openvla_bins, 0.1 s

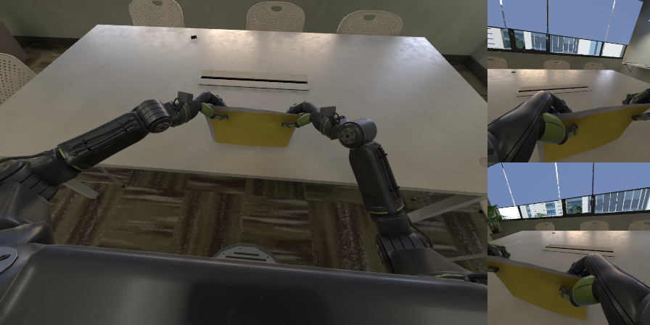R 143 -136 606, -69 19 70, 9 -93 35, 13, tips 19 38 125, 22 54 122, 4 77 125, -12 78 121, -27 80 109. L -64 -159 597, 71 28 64, -6 94 -35, 13, tips 19 -38 125, 21 -55 122, 4 -77 125, -13 -78 122, -28 -80 109. Base. Head 5 58. Camera 1379, 0 -53 -84

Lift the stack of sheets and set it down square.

128 120 131 119 130 135 0 128 128 128 128 128 128 128 128 128 128 128 128 128 128 128 129 119 132 119 124 122 0 128 128 128 128 128 128 128 128 128 128 128 128 128 128 128 128 128 128 128 128
